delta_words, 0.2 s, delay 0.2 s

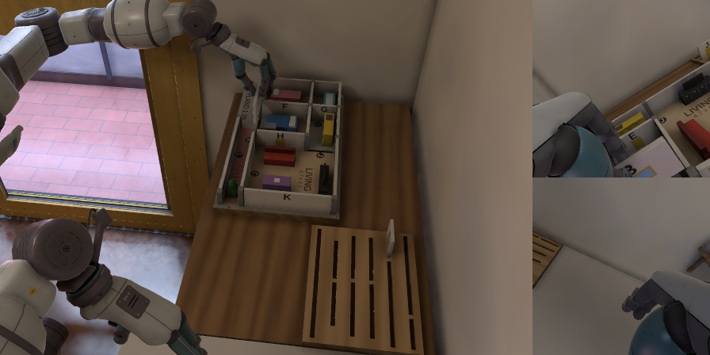R -165 792 428, 0 100 -1, 93 0 -37, 119, tips 21 -14 152, 30 130 154, 6 130 155. L -25 896 1282, 18 98 -5, -98 18 11, 3, tips 22 -48 153, 29 -70 155, 6 -71 154. Base. Camera 1042, 0 70 72, 100 0 0

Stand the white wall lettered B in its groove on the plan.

R right 0 L left 2 down 13 away 2 tipaway 1 tipleft 1 close 3t502478492i499514494m500507497 B500500500
